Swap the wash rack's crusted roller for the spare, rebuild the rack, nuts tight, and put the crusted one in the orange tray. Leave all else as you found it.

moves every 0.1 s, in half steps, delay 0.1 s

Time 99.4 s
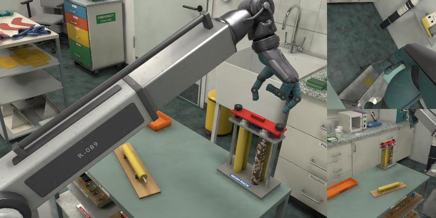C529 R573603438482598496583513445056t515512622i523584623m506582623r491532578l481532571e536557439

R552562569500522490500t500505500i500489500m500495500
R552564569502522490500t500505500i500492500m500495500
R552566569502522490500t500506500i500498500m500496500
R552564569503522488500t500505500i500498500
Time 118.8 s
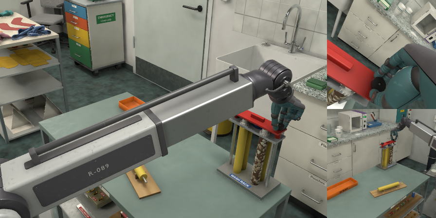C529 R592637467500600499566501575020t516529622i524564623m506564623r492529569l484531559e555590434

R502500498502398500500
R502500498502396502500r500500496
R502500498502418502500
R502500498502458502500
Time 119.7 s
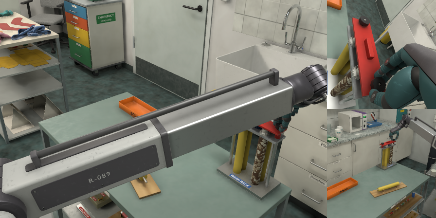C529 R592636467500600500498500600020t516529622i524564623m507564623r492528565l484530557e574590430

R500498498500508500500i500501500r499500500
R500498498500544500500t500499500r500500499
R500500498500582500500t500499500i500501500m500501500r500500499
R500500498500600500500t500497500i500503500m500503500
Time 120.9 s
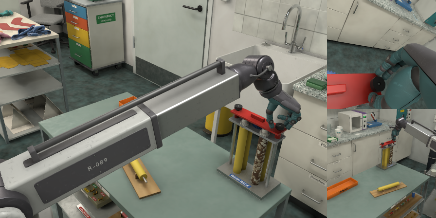C529 R592636467499600501599501485033t516524622i524571623m507572622r491530575l482531568e545590456

R502500500498604500500r500501503l501501502
R502500500498604500500
R502500498498596502500
R502500498498562502500
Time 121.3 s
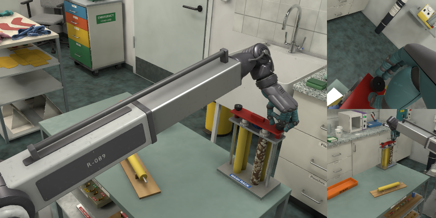C529 R592636467500600501555501416033t516524622i523571623m507572622r491531578l482532570e554589473

R502500498498524502500
hold
hold
R503502497t499502500
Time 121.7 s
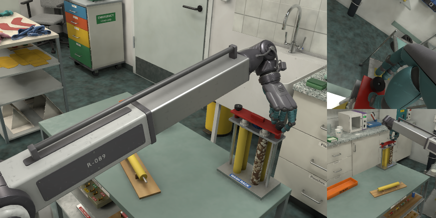C529 R592636467500600500546500411033t516524622i523571623m507572622r491531578l482532570e557589475

R503502497500498500500t499506500i500497501m500496501
Rt500509500i500494501m500492501
R500500498500492500500t500505500i500491500m500489500
R502500498500456500500t500500499m500494499
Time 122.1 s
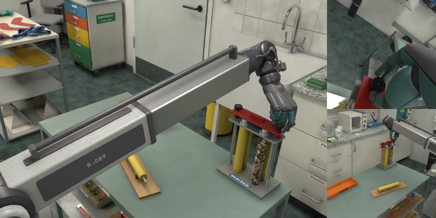C529 R593637467500600500547500412024t515529623i524567623m507567623r491531578l482532570e556590475

R502500498500418500500t500503499m500498499
R500500498500400500500t501511497i500496499m499496498r500499498l501500499
R498498498500398500500t501517495i499494499m499494498r500499496l501499496
R498498498500396498500t500518494i499493498m499492497l502499496
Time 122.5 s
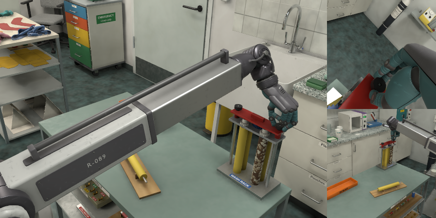C529 R593637467499600500588501452020t516529622i524564623m506565623r492531578l482532570e546590461

R501498496500396498500i499492498m500492497r500499496l502499496
R503498497502398498500t499515495r500499496l502500496
R503498497502396500500r500499496l501499496
R503498497502396500500r500499496l501499496
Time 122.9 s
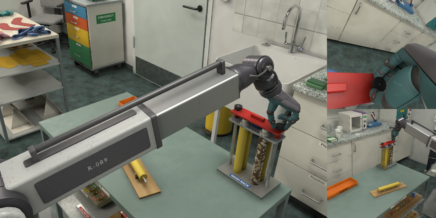C529 R592637467499600499597501526019t516530622i524563623m506565623r492530573l484531564e547590442

R503498497502396500500r500499496l501500496
R503498497502396500500
R503500497502396500500r500499496
R502500498502396500500r500499496l500500498
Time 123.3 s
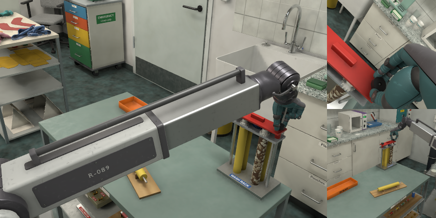C529 R592637467500600499552501586019t516530622i524563623m506565623r492529569l484530559e561590431

R502498498502402500500
R504498499502438502500
Rr500500497l500501500
hold
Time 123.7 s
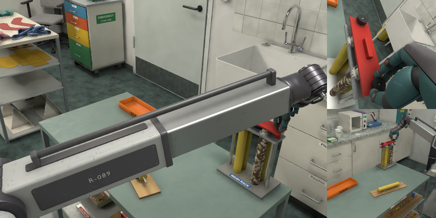C529 R592637467500600499498501600019t517530622i524563623m506565623r492528566l484530557e574590431

hold
R502498498t498512496i499494499m500494498
Rt499504499i500498500m500498499r500501500
R500498498500502500500t500499500i500500499m500501500r500500501
R500498498500510500500i500501500
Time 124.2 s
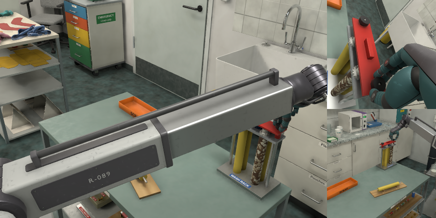C529 R592636467500600500498500600020t516530622i525564623m507566623r492528565l483531557e574590430

R500498498500544500500t500499500
R500498498500580500500t500499500i500501500m500501500
R500498498502598500500t500497500i500503500m500503500r500500499
R500500498502602498500t500495499i499508499m500505499r500500503l500500502
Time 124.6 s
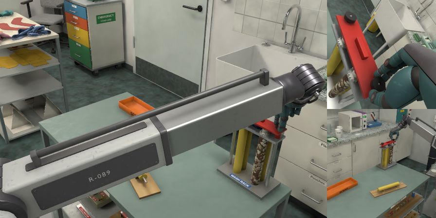C529 R592636467499600499538501593024t516528622i525566623m506568624r492528566l483531557e561590431

R500500498500604498500t499496500i499509499l499500508
R500500500500604498500i499504499m500502500r499502507l499500506
R500500502500604498500t499499500r499502506l499501509
R500498502498602500500i500498500l500501505
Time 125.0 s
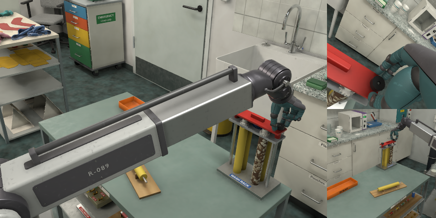C529 R592636467499600501591501541034t516523622i524573623m507572623r492529572l482531563e547590442

R502498502498604500500r500501503l500502504
R504500501498604500500r500501503l500501502
R502502500498604500500l500501502
R502500500498604500500
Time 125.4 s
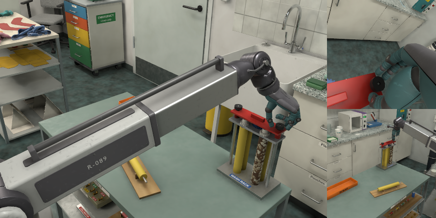C529 R592636467499600501594501467033t515523622i524572623m507572623r492531577l482532568e546590460

R502500500498604500500l500500503
R502500498498598502500l500500501
R502500498498562502500l500500501
R502500498498522502500l500500501
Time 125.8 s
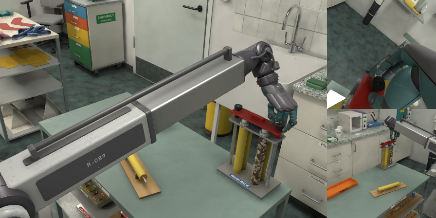C529 R592636467500600501550501413033t515523622i524572623m507572623r491531578l482532570e556589474

hold
hold
R502502498t500501500i500501500m500497499
R503502497t500505500i500497500m500494499
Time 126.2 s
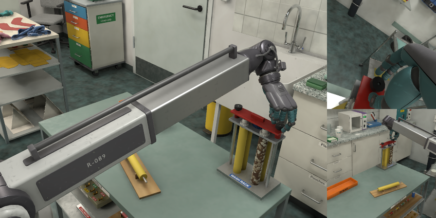C529 R592636467500600500546500411033t515523622i524572623m506571623r491531578l482532570e557590475

Rt500508500i500494500m500491500
R502500498500492500500t500510500i500490500m500496500
R502500498500456500500t500501500i500491500m500496500
R500500498500418500500t500503499i499502500m500498499
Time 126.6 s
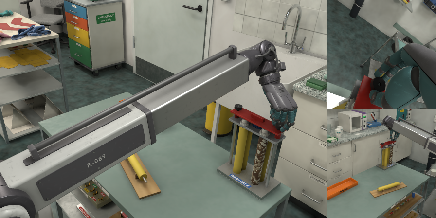C529 R593637467500600500558500418021t516529623i524564623m506566623r491531578l482532570e554590473

R500500498500400500500t500508497i499502500m500494498r500499497l501500498
R500498498500398500500t500515495i499499499m499493497r500499496l502499496
R500498498500398498500i499496498r500499496
R501498496502396498500t499516495i499494498m500490497r500499496l502499496
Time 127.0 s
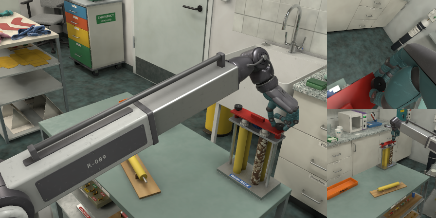C529 R592637467499600499598501479020t517530622i523565623m506565623r492530575l483531567e545590456

R501498496502396498500t499515495m500490497r500499496l501499496
R503498497502398498500i500495499r500499496l501499496
R503498497502398500500r500499496l501499496
R503498497502396500500t498515495r500499496l501500496
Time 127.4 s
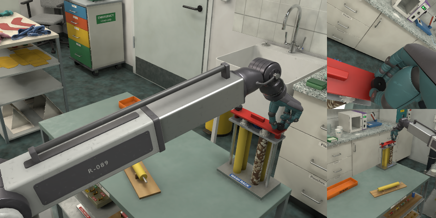C529 R592637467499600499585501552019t517530622i523565622m506565623r492529571l483530562e550590439

R502500498502396500500r500499496
R502500498502396500500r500499496
R502500498502396502500m500490496r500500496l500501498
R502500498502402502500
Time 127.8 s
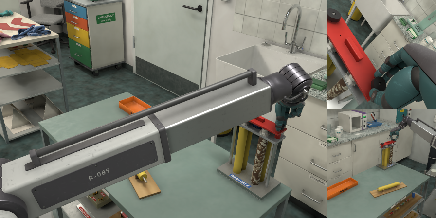C529 R592636467500600499516501599019t517530622i524564622m506565623r492528567l484531558e566590430

R502498498502438502500
Rt498515495i499496499r500500497
hold
hold
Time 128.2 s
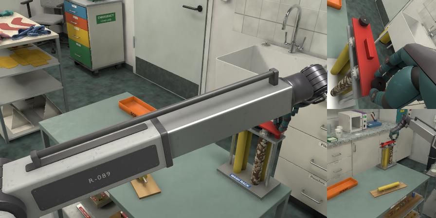C529 R592636467500600500498500600019t517530622i523564622m506564623r492528565l483531557e574590430

Rt497510497i500499500m500492497r500501498
hold
R502498500
Rt497511497
hold
Rt497513496i500498500m500491497
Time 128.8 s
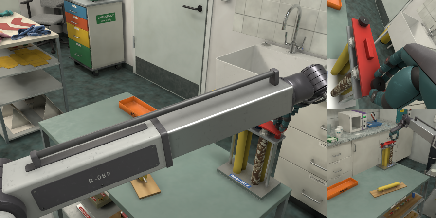C529 R592636467499600500498500600020t516530622i524565622m506565623r492529564l483531557e574590430

Rt497514495i499497499m500490496
Rt498511496m500492497
Rt499504499i500499500m500497499r500500499
R500498498t500499500i500501500m499500500r500500501l500500501
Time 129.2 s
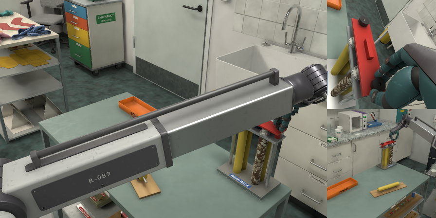C529 R592636467499600500498500600022t516528622i524565622m506566624r492529565l483531557e574590431

Rm499501500r499500500l499500500
R500498498500508500500t500499500i500502500m500501500r500500499l500500499
R500498498500544500500t500499500i500502500m500501500r500500499l501500500
R500498498500582500500t500497500i500504501m500503500l501500500
R500500498500598498500t500495499i500506500m500506499r500500503l500499504
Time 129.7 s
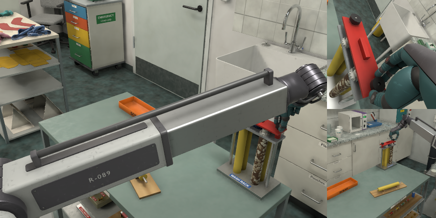C529 R592636467499600500529501596026t516527622i524568623m506568624r492529564l483531556e566589430

R500500500500604498500t499496500l500500505
R500500500500604498500i500503500m500503499r499501509l500500509
R500498500500604498500l500500505
R500498500500604498500i500499500m500499500l500500506
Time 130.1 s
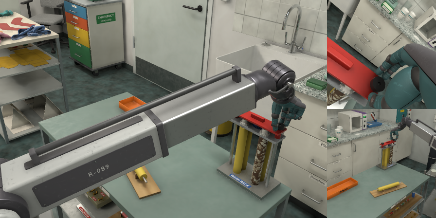C529 R592636467499600500591501541035t515523622i524573623m506572623r492529573l483531564e549590438

R500500502498602498500r500501503l500500504
R502500502498602500500i500499500r500501503l500500504
R502500500498604500500l500501502
R502500498498604500500r500501502l500501502
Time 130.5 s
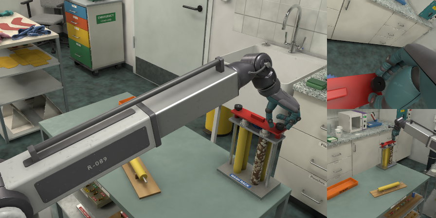C529 R592636467499600501597501476034t515523622i524572623m506571623r492530577l482531568e545590456

R504500499498604500500l500501502
R504500501498604500500l500501502
R502500500498596502500l500501502
R502500498498562502500
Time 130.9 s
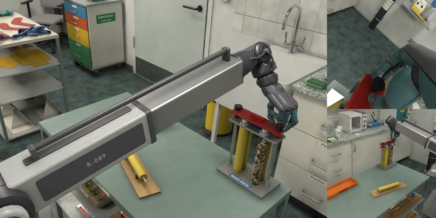C529 R592636467500600501555501417034t515523622i524572623m506571623r492531578l482532570e554589473

R502500498498524502500
hold
hold
hold
hold
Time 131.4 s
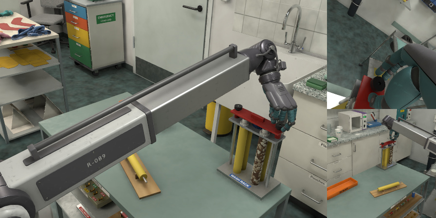C529 R592636467499600500546500411034t515523622i524572623m506571623r492531578l482532570e557589475

R503500497
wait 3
R501502496t500505499i500497500m500497500
Rt500508499i500494500m500493500
R503502497500498500500t500511500i500491500m500490500
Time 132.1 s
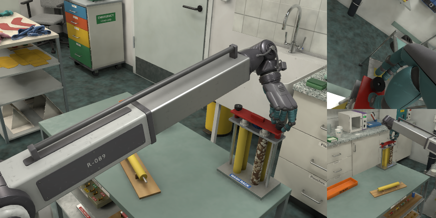C529 R592636467499600500546500411030t515525622i524570623m506570623r492531578l482532570e557590475

R503500497500490500500t500502500i500498500m500499500
R501500496500456500500t501506498i500499499m500500499r500499498l500500499
R500502498500420500500t501512495i499497498m500497497r500499496l501499496
R500500498500400500500t501514495i499495498m500494497l502499496
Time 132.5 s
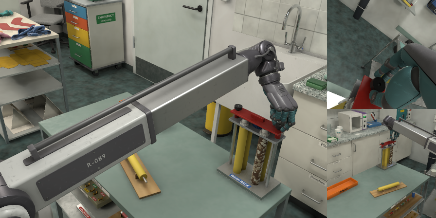C529 R593637467499600500565500424022t516529622i524566623m506566623r492531578l482532569e551590469

R501498496500398498500t499512496i499495499r500499496l502499496
R501498496500398498500t498512496i500494499m500493498r500499496l502500496
R501498496500396498500r500499496l501499496
R501498496502396498500r500499496l501499496
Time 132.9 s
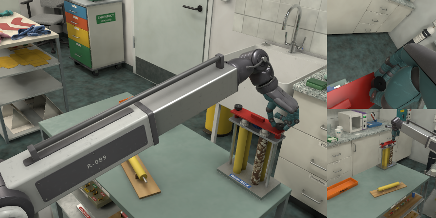C529 R592637467499600499599501488019t517531621i524565622m507566622r492530573l484531564e545590451

R503498497502396500500i499495499r500499496l500499496
R503498497502396500500
R503498497502396500500r500499496
R503498497502396500500r500499496l500501499
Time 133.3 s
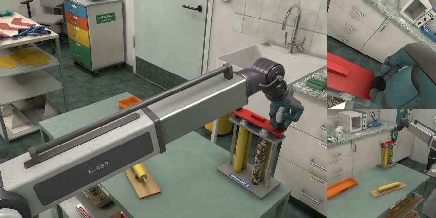C529 R592637467499600498574502567019t516531621i524565622m507566622r492529569l484530559e553590436

R503498497502396500500
R502500498502396500500
R502500498502402502500t498512496r500500497l500501499
R502498498502438502500
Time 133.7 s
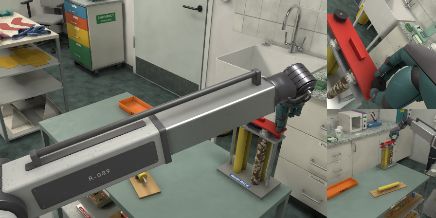C529 R592637467500600499508501600019t516531621i524564622m507566622r492528566l483531558e571590430

R502498498502476502500
hold
hold
Rt498508498i500497500m500496499r500501499
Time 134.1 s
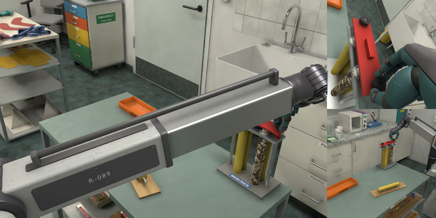C529 R592636467500600500498500600019t516531621i524564622m507566622r492528565l483531557e574590430

R502498498500502500500t499503500i500499500m500499500r500500499
Rt500499500i500500499m500501500r500499500
R500498498500508500500i500501500r500499500
R500498498500542500500
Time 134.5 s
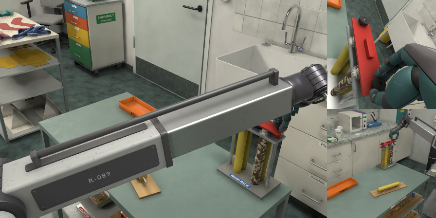C529 R592636467500600500501500600023t516529622i524566622m507568623r492527565l483531557e573590430

R500498500500580500500t500499499i500501500m500501499
R500500500500600500500t500497500i499503500m500503500
R500500498500604498500t500497500m500503500
R500500500500604498500m500502500
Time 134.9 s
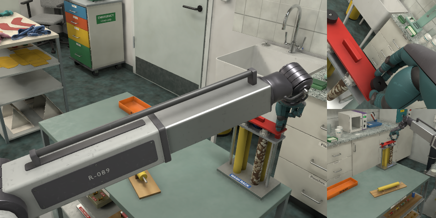C529 R592636467499600499562501578028t516527621i523569623m507570622r493527565l483531557e557590433

R500498500500604498500t500498500i500501500m500501500r499501505l499501504
R500498500500602498500t499498500i500501500l500500508
R500498500500602498500r499503509l500500510
R502500502498604498500i500501500l500500506
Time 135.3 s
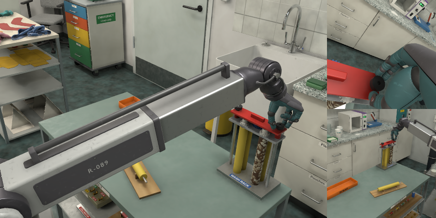C529 R592636466499600501599501514031t516525621i523570623m507571622r492529571l483531563e545590446

R502500502498604500500r500502505l499501504
R502500500498604500500i500501500r500501503l500501502
R502500498498604500500r500501503l500501502
R504502499498604502500l500500504
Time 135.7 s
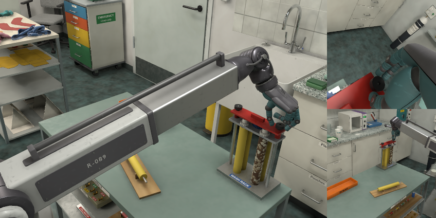C529 R592636467500600501575501434032t515524621i523571623m507571622r491531577l482532568e548589465

R502502500498596502500
R502500500498562502500
R502498498498524502500
hold
